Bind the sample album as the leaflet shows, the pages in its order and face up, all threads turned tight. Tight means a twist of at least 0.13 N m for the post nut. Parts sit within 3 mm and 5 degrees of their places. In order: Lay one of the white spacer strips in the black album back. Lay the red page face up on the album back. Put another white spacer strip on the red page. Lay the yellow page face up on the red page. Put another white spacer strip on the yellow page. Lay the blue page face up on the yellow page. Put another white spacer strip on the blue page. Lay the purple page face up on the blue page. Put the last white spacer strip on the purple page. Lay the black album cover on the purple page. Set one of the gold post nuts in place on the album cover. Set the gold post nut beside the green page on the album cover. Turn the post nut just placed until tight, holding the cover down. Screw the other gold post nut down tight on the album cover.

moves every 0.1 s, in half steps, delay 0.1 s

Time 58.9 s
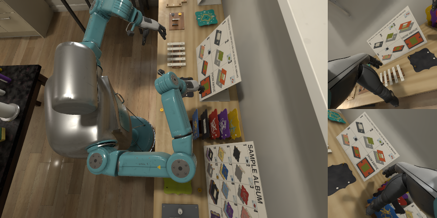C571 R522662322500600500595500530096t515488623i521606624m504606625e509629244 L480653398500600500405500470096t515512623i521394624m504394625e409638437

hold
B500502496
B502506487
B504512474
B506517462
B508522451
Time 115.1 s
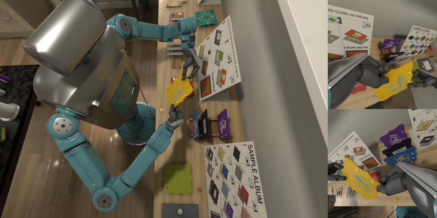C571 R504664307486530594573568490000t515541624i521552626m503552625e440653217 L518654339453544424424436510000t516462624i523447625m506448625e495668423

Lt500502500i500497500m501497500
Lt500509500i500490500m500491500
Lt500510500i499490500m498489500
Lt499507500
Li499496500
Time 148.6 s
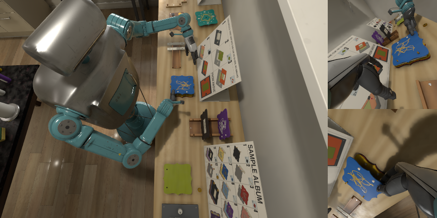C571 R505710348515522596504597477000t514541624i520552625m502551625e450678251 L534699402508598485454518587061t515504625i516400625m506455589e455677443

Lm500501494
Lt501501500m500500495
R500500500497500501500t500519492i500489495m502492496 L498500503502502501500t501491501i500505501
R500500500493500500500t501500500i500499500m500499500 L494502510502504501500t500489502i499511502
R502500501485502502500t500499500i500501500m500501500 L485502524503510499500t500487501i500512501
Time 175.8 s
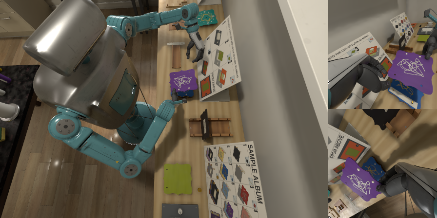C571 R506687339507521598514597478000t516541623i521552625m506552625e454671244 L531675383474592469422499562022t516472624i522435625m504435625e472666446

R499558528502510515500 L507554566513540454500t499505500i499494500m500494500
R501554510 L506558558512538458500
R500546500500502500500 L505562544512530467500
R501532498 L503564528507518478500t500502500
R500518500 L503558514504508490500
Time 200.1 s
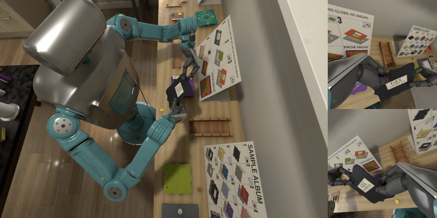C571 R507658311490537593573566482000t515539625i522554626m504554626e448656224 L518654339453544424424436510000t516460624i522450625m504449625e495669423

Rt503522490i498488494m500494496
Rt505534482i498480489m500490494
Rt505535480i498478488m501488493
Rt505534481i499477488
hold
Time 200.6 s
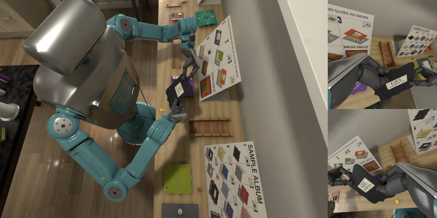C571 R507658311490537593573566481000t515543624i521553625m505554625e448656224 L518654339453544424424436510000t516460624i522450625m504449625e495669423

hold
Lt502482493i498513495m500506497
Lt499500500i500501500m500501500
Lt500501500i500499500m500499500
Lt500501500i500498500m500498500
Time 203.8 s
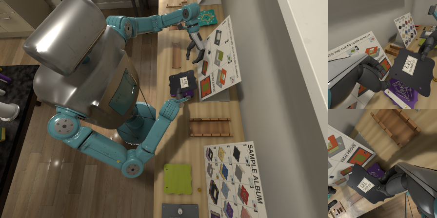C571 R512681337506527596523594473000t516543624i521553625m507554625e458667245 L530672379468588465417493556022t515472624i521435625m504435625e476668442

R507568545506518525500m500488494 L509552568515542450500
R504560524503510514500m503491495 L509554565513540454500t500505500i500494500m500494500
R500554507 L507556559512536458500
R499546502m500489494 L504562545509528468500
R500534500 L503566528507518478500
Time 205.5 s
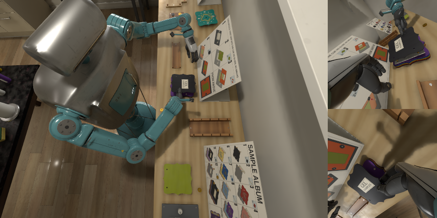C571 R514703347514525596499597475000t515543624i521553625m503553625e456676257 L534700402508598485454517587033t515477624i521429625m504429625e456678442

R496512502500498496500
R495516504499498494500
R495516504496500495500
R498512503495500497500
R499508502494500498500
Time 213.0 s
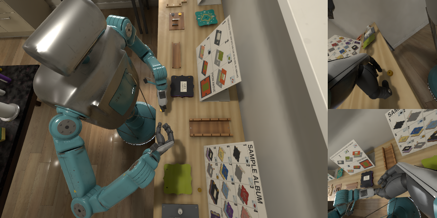C571 R491653281485532593576564489013t515533625i521561626m504561626e420654209 L487713328500600500483500599018t517476607i517430608m506457575e460695411

hold
L498504496
L496510491
L495520482
L494528475
L493530477
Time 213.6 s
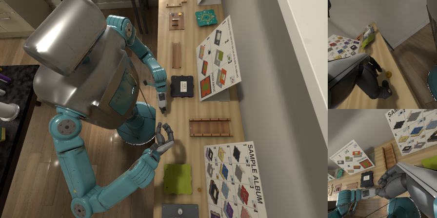C571 R491653281485532593576564489013t515533625i521561626m504561626e420654209 L486716325500600500483500599018t517476607i517430608m506457575e459696410

L495530482
L496528491
L498524496t500497500i500503500
L500516500t501495500i501505500
L500510500i501505500
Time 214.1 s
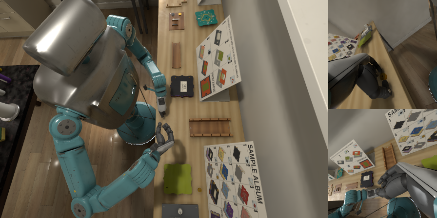C571 R492653281485532593576564489013t515533625i521561626m504561626e420654209 L485723322500600500483500599016t517475607i517431608m506457575e457697408

Li501505500
Lt500498500i500505500
Li500505500
Lt500498500i500505500
Lt500501500i500501500
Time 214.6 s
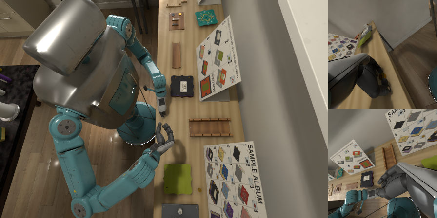C571 R491653281485532593576564489013t515533625i521561626m504561626e420654209 L485723321500600500483500599008t518471607i518438608m506457574e456697408

Lt500498499i501502499m500500498
Lt500495497i501505497m500500497
Lt500494497m500500497
L500502500t501494497i501507497m500500497
Lt501494498m500500497
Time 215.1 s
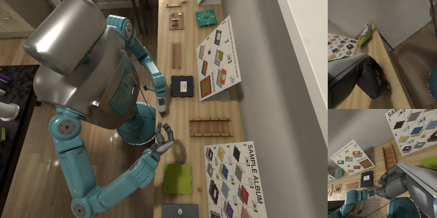C571 R491653281485532593576564489013t515533625i521561626m504561626e420654209 L485724322500600500483500599007t518469606i518439607m506457572e456697408

Lm500500497
Lm500500497
hold
R503504507499502502500 L500500500m500500497
R508514517500506507500 L500494500
R517528537499512516500 L502480501m500500497
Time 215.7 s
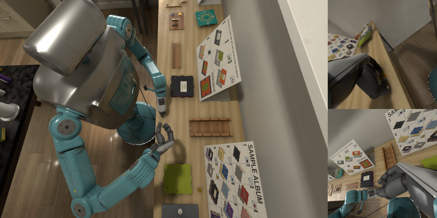C571 R492653282486533593576565489013t515533625i521561626m504561626e421654209 L485723322500600500483500599006t518469606i518439607m506456567e456697408

R526544559497520527500 L504464505
R533558578496524533500 L512446515500496500500e513498491
R538564589495528537500 L522428526500490500500m500499498
R539568591494530539500 L532418539500486500500
R541568592494530539500 L545422552501482498500
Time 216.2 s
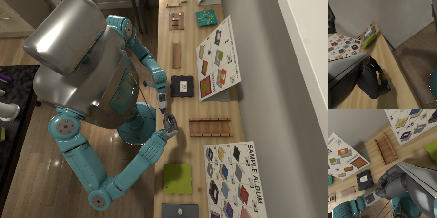C571 R499665298494532594554580476013t515533625i521561626m504561626e435659217 L487712325500600500480500598006t518469607i518439607m506456564e459696407

R541568592495530537500 L555438566500478500500
R539568591495530537500 L565460577502472501500
R538566589495530537500 L572480588502468501500e502484549
R536566585495528537500 L574492592500468500500
R530566569495524530500 L574500597500468500500
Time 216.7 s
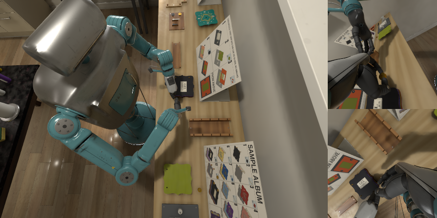C571 R510684322507537593515591463013t515533625i521561626m504561626e454666238 L502698343500600500459500591007t518469607i518439607m506455563e465692415

R519562548497516519500 L572502598501466498500
R512552526498510511500 L570504592501468498500e481484540
R505536510 L562510582501472498500e483490527
R502522501 L551522568502476501500e481494519
L540532552502482501500
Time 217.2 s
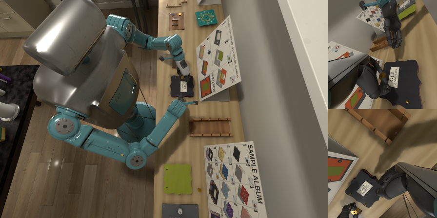C571 R515698334512541590494591460013t515533625i521561626m504561626e459669251 L521699368500600500435500576007t518469607i518439607m506455563e461688428

L531536541501486498500
L525536535501488498500
L521530527501490498500
L516522520501492498500
L510512511
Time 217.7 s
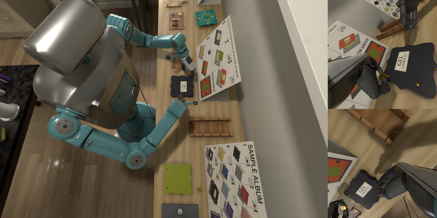C571 R515699334513541590495591459013t515533625i521561626m504561626e459669251 L529708379500600500425500567007t518469607i518439607m506455563e456687430

hold
L500502500
hold
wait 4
L500502496
L502504489
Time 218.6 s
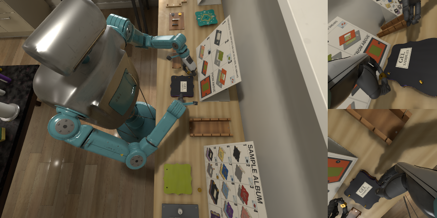C571 R515699334513541590495591459013t515533625i521561626m504561626e459669251 L530709380500600500424500565007t518469607i518439607m506455563e455687430

L504506483
L506508480
L505512482
L504512486
L503510492
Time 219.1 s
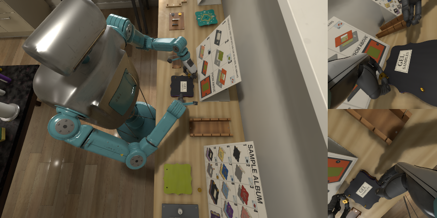C571 R515699334513541590495591459013t515533625i521561626m504561626e459669251 L531711376500600500424500565007t518469607i518439607m506455563e457689427

L501506498
L500504500
hold
hold
hold
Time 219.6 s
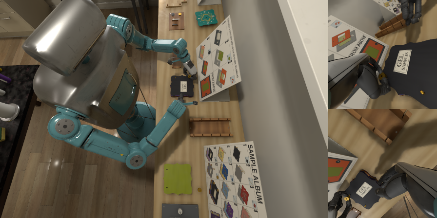C571 R515699334513541590495591459013t515533625i521561626m504561626e459669251 L531713375500600500424500565007t518469607i518439607m506455563e457689426

hold
L500502500
L500504500
L500506500
L500508500
L500510500
L500510500
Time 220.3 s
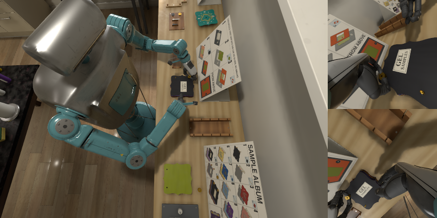C571 R515699334513541590495591459013t515533625i521561626m504561626e459669251 L531714375500600500424500565007t518469607i518439607m506455563e456689426

L499512502
L500500500
hold
hold
hold
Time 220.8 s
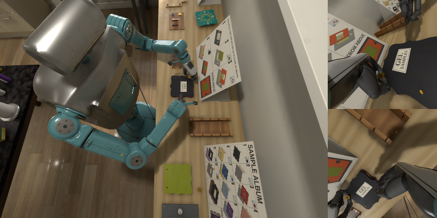C571 R515699334513541590495591459013t515533625i521561626m504561626e459669251 L531715375500600500424500565006t518468606i518439607m506455563e456689426

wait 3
L499500502
L499502502
L500504500
L500504500
L498504499
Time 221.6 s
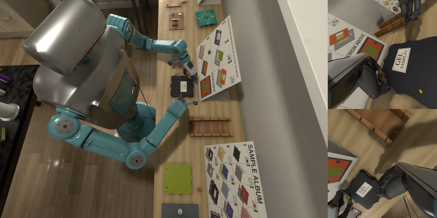C571 R515699334513541590495591459013t515533625i521561626m504561626e459669251 L531715375500600500424500565006t518469606i518439607m506455563e456689426

L498504499
L500504500
L500504500
L500504500
L500506500
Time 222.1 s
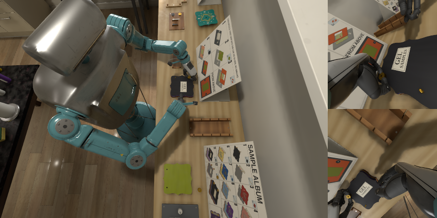C571 R515699334513541590495591459013t515533625i521561626m504561626e459669251 L531716375501600500424500565006t518469607i518439607m506455563e455689426

hold
L500504500
L500502500
L497498501
L499500502
L502500501
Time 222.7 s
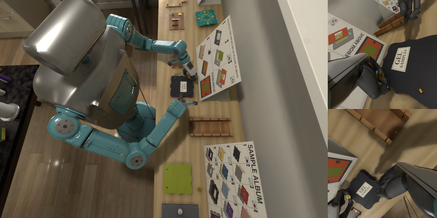C571 R515699334513541590495591459013t515533625i521561626m504561626e459669251 L531716375500600500424500565006t518469606i518439607m506455563e455689426

L504498500
hold
L503500499
L500502500
L500504500
L500506500
hold
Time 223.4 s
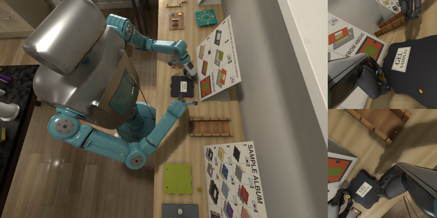C571 R515699334513541590495591459013t515533625i521561626m504561626e459669251 L532716375501600500424500565006t518469607i518439607m506455563e456689426

L497504501
L497502498
L498500496
L496500495
L494498498
hold
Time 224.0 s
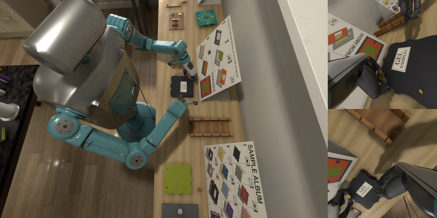C571 R515699334513541590495591459013t515533625i521561626m504561626e459669251 L531716375501600500424500565006t518469606i518439607m506455563e455689426

L497500501
L500502500
L500504500
L500506500
hold
L503504499
L502500504
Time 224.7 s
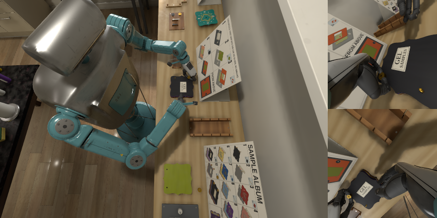C571 R515699334513541590495591459013t515533625i521561626m504561626e459669251 L531716375501600500424501565006t518469606i518439607m506455563e455689426

L501500503t500494497i501506499
L498502499
hold
L498504499
L498506499
hold
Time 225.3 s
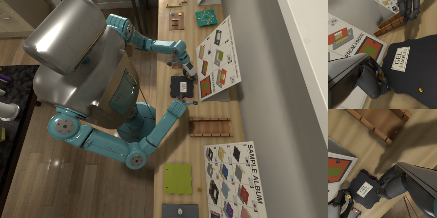C571 R515699334513541590495591459013t515533625i521561626m504561626e459669251 L531716375501600500424500565006t518468606i518439608m506455563e455689426

L502504501
L501502503
L499502502
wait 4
L503500502
L505500503
L504500505i501507497
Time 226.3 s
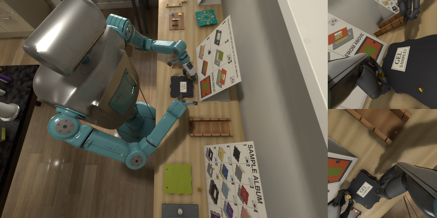C571 R515699334513541590495591459013t515533625i521561626m504561626e459669251 L531716375500600500424500565006t519468606i518439608m506455563e455689427

L505498503
L506498499
L504500498
L501502498
L500504500
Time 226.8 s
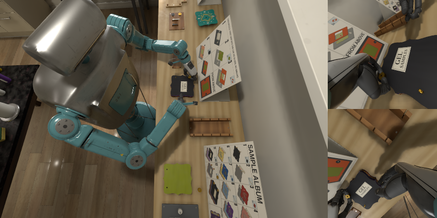C571 R515699334513541590495591459013t515533625i521561626m504561626e459669251 L532716375500600500424500565006t518468606i518439608m506455563e456689427

L500506500
hold
L498504499
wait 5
L497502498
L499500497
hold
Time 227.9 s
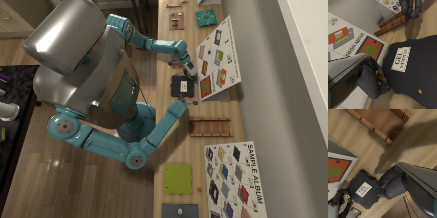C571 R515699334513541590495591459013t515533625i521561626m504561626e459669251 L532716375501600500424500565006t518468606i518439608m506455563e456689427

L500502500
L500504500
L500506500
hold
L499502497
hold
L498502499
hold
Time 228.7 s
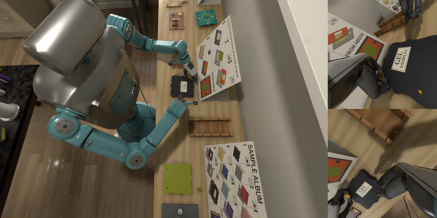C571 R515699334513541590495591459013t515533625i521561626m504561626e459669251 L532716375501600500424500565006t518468606i518439608m506455563e456689426

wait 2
L498502499
L496500495
L497500498
L500502500
hold
L502504501
hold
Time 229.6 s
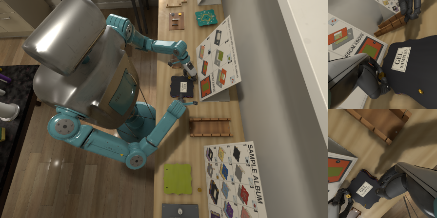C571 R515699334513541590495591459013t515533625i521561626m504561626e459669251 L532716375500600500424500565006t518468606i518439608m506455563e456689426

L500502500
L497500501
hold
L499504502
L500504500
L500504500
hold
L497502501
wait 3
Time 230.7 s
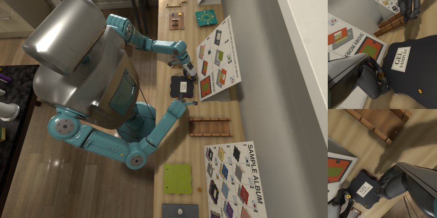C571 R515699334513541590495591459013t515533625i521561626m504561626e459669251 L531716375500600500424500565006t518468606i518439608m506455563e455689426

hold
L500502500
hold
L496500502
L493500503
L496498502
L501496503
L503498502
L502502501
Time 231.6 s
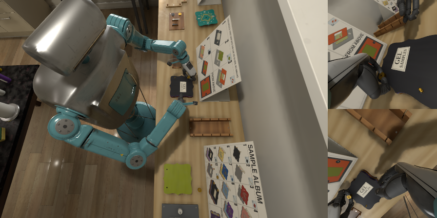C571 R515699334513541590495591459013t515533625i521561626m504561626e459669251 L530716375500600500424500565006t518468606i518439608m506455563e455689427

hold
L500504500t500496498i501508496
L500506500
hold
L499504497
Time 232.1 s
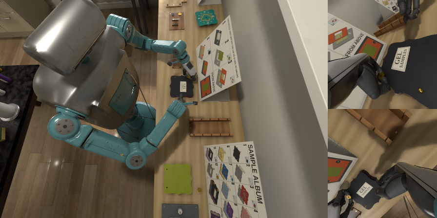C571 R515699334513541590495591459013t515533625i521561626m504561626e459669251 L531716375501600500424500565006t518468606i518439607m506455563e455689427

L500500500
L501498503
L501502503
hold
L499504502
hold
L500504500
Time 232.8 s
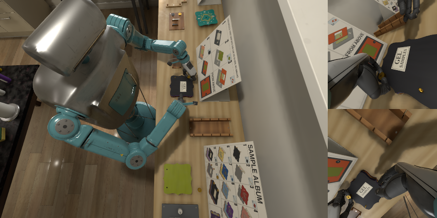C571 R515699334513541590495591459013t515533625i521561626m504561626e459669251 L531716376501600500424500565006t518468606i518439607m506455563e455689427

L502502504
L501502503
L500502500
hold
L498504499
hold
L501504498
L503502499
L502500501
L500502500
hold
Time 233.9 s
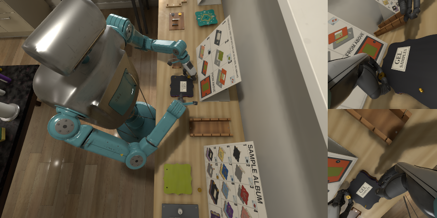C571 R515699334513541590495591459013t515533625i521561626m504561626e459669251 L531716376500600500424500565006t519469606i518439607m506455563e455689427

L500504500
hold
L503502499
L504500498
L503502499
hold
L500504500
hold
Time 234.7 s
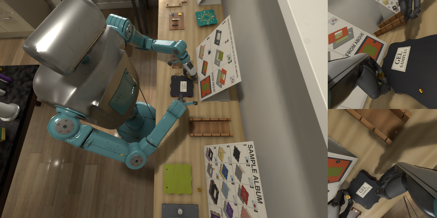C571 R515699334513541590495591459013t515533625i521561626m504561626e459669251 L531716376501600500424500565006t519469606i518440607m506455563e455689427

hold
L503502499
L506500499
L507500497
L505498496
L500498496
L499502497
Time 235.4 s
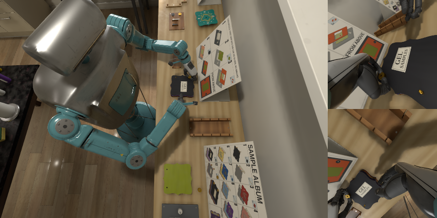C571 R515699334513541590495591459013t515533625i521561626m504561626e459669251 L532716375500600500424500565006t518469606i518439607m506455563e456689427

hold
L499504502
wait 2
L497502501
L498500499
hold
L497500498
L495498497
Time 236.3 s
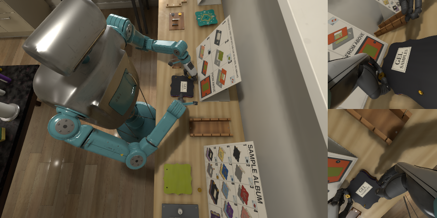C571 R515699334513541590495591459013t515533625i521561626m504561626e459669251 L532716375500600500424500565006t518468606i518439607m506455563e456689427

L498498496
L501502498
hold
L500504500
L502506501
L502504501t499495497
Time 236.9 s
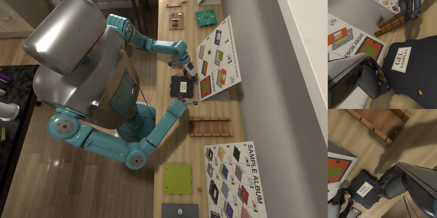C571 R515699334513541590495591459013t515533625i521561626m504561626e459669251 L532716374500600500424500565006t518468606i518440607m506455563e456689426

L502502501
L500500500
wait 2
L502502501
L502504501
hold
L499504502
L497500501
L500500500
L500502500
L500504500
hold
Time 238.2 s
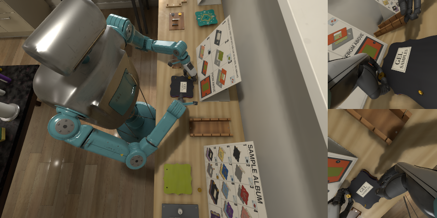C571 R515699334513541590495591459013t515533625i521561626m504561626e459669251 L531716374501600500424500565006t518468606i518439607m506455563e456689427

L500506500
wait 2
L500498500
L500492500
L500484504
L498474511
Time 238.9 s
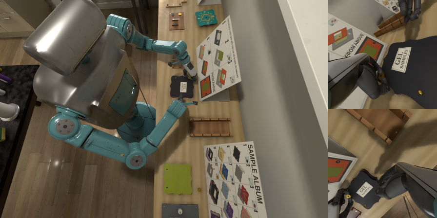C571 R515699334513541590495591459013t515533625i521561626m504561626e459669251 L531716374500600500424500565006t518468606i518439607m506455563e456689427

L496474517499500502500
L495478523
L496482521
L496488514
L497494508
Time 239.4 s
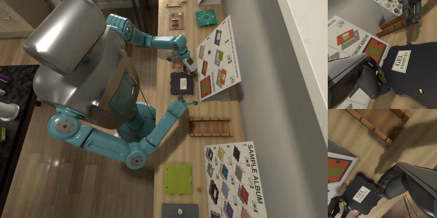C571 R515699334513541590495591459013t515533625i521561626m504561626e459669251 L530710379500600500424500565006t518468606i518439608m506455563e456687430

hold
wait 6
L500500500
L500504500
L501508498
L501508498
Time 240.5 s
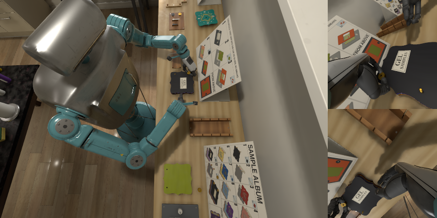C571 R515699334513541590495591459013t515533625i521561626m504561626e459669251 L530711380500600500424500565006t517468606i518439608m506455563e456687431

L501508498
L498510499
L498512499
L501510498
L501510498
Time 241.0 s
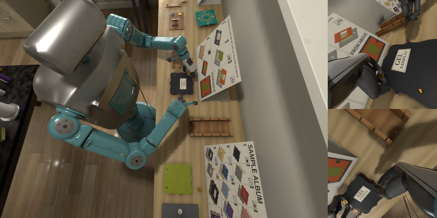C571 R515699334513541590495591459013t515533625i521561626m504561626e459669251 L530713379499600500424500565006t517468606i518439608m506455563e455687430

L501510498
L501510498
L501510498
L501508498
L500508500
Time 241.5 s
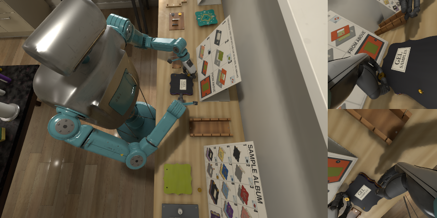C571 R515699334513541590495591459013t515533625i521561626m504561626e459669251 L531716379500600500424500565006t517468606i518439607m506455563e454688430

L498506499
L500498500
hold
Lt501496498
hold
